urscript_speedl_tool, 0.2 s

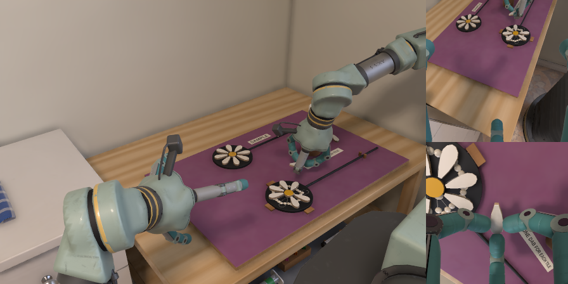R 206 572 813, -16 96 22, 47 -12 87, 15, tips 0 -16 133, 13 8 133, -13 7 132. L -40 414 513, 41 48 77, 89 -39 -24, 142, tips 0 82 147, 71 -41 147, -71 -41 147. Base. Camera 1430, -2 52 85, 100 3 0

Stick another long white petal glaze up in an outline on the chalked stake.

speedl(in_tool([-0.069, -0.129, 0.026, 0.34, -0.67, -0.43]), a=5) # right
rq_move(254) # right
set_thumb([0.000, 0.000, 0.000]) # right
set_index([0.000, 0.000, 0.000]) # right
set_middle([0.000, 0.000, 0.000]) # right
speedl(in_tool([0.000, 0.000, 0.000, 0.00, 0.00, 0.00]), a=5) # left
rq_move(0) # left
set_thumb([0.000, 0.000, 0.000]) # left
set_index([0.000, 0.000, 0.000]) # left
set_middle([0.000, 0.000, 0.000]) # left
set_base([0.000, 0.000, 0.00])
